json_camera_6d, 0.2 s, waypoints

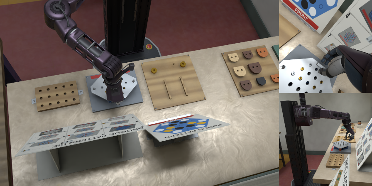R -91 4 1109, -13 1 99, 19 98 1, 18, tips 13 24 105, 20 54 106, 5 55 106, -8 34 54, -18 32 49. Base. Camera 1908, 9 -42 -90
{"arm": {"position": [-0.091, 0.004, 1.109], "rotation": [0.973, -0.190, 0.127, 0.190, 0.982, 0.015], "gripper": 0.018, "thumb": [0.013, 0.024, 0.105], "index": [0.020, 0.054, 0.106], "middle": [0.005, 0.055, 0.106], "ring": [-0.008, 0.034, 0.054], "little": [-0.018, 0.032, 0.049]}, "base": [0.000, 0.000, 0.000]}

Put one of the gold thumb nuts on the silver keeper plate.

{"arm": {"position": [-0.091, 0.003, 1.105], "rotation": [0.973, -0.190, 0.127, 0.190, 0.982, 0.016], "gripper": 0.018, "thumb": [0.013, 0.025, 0.105], "index": [0.020, 0.054, 0.106], "middle": [0.005, 0.055, 0.106], "ring": [-0.008, 0.034, 0.056], "little": [-0.018, 0.033, 0.050]}, "base": [0.000, 0.000, 0.000]}
